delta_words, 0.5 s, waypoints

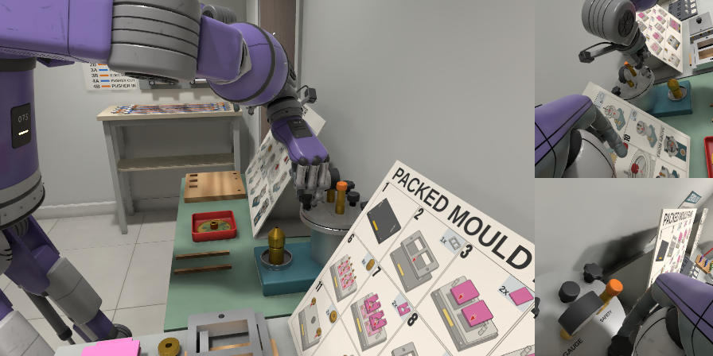R 71 263 581, 0 100 0, 45 0 -89, 9, tips 10 31 123, 17 64 125, 6 45 63, -10 43 55. L -57 157 862, 0 100 0, -70 0 71, 22, tips 15 -21 124, 15 -72 125, 6 -44 74, -10 -40 66. Base. Camera 423, 0 37 93, 100 0 0

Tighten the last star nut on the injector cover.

R near 1 tipaway 0 open 3t500497501i500502500m500500500r500500500 L right 0 close 1t500500500i500500500m500500500r500499500 B500500500
